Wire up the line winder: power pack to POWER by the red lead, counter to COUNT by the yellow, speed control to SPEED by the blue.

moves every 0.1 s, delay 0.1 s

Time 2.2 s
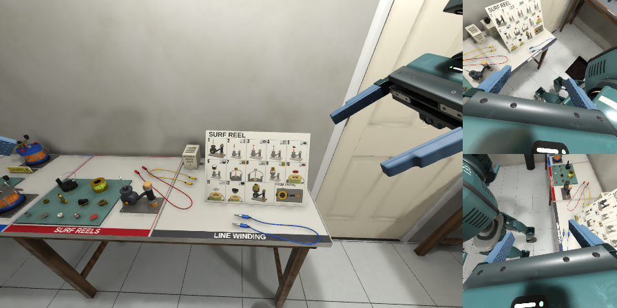C534 R543532306423564502494490599110e623547268 L438531286561568540555500416110e370542220

B556509513
B561509514
B564510515
B564510515
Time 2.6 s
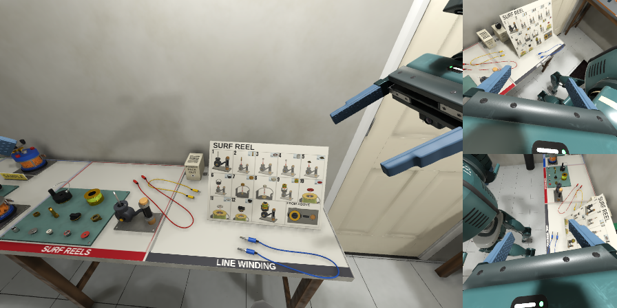C534 R543532306423564502494490599110e623547265 L438531286561568540555500416110e370542218

B561510515
B559510514
B553509512
B546507511
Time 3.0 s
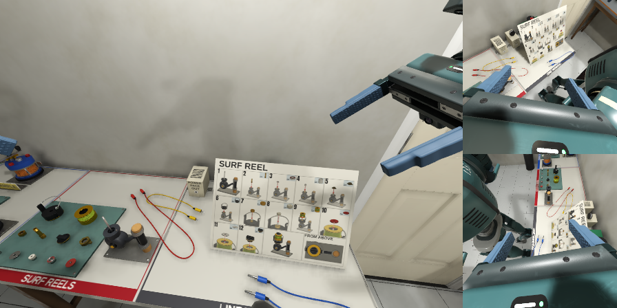C534 R543532306423564501494490599110e623547268 L438531286561568540555500416110e370542220

B537505509
B527504506
B515503504
hold
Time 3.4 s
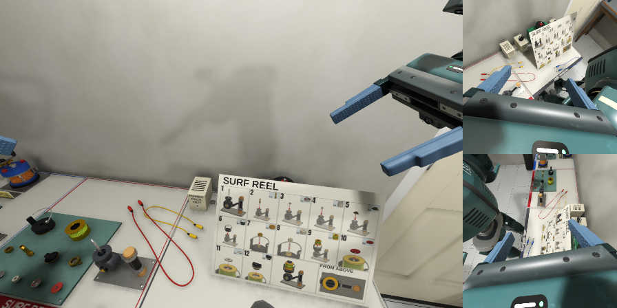C534 R543532306423564501494490599110e623547265 L438531286561568540555500416110e369542218

hold
hold
hold
hold
